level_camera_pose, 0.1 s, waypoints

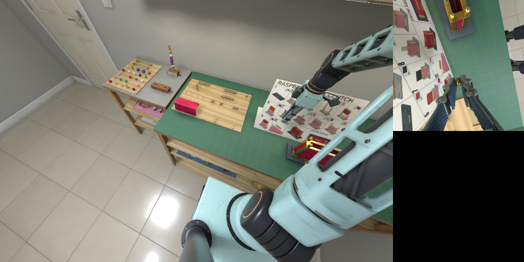R 443 520 392, -1 100 0, -45 0 -89, 13. Base. Camera 720, 0 85 52, 100 0 0
R611630348499600500455500411013 B500500500

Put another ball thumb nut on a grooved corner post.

R643628325500600500488500401000 B500499500
